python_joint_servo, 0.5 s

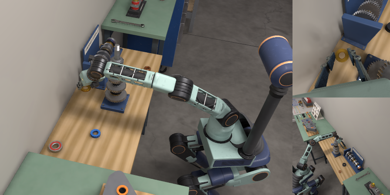R joints -20 49 -53 56 10 65 50, 707 -191 90, 24 -54 -81, -91 -41 0, 50. Torso joints 13. Base. Camera 639 1014 1136, -15 -72 -68, -99 12 9
arm.servo_j([-0.346, 0.849, -0.928, 0.976, 0.174, 1.132, 0.871])
arm.gripper.move(0.050)
torso.move(0.013)
base.move(0.000, 0.000, 0.000)

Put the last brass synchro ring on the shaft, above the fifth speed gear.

arm.servo_j([-0.424, 0.638, -0.902, 0.976, 0.111, 1.209, 0.670])
arm.gripper.move(0.042)
